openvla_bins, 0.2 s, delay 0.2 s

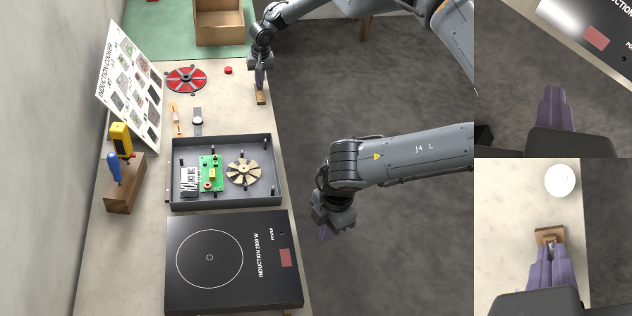R 84 -285 1755, 0 68 73, 100 -7 7, 5. L 202 172 1052, 0 68 73, -47 -65 60, 0. Base. Camera 1900, 0 -68 -73

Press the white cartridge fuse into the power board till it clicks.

127 118 114 128 128 128 15 128 128 128 128 128 128 0 128 128 128
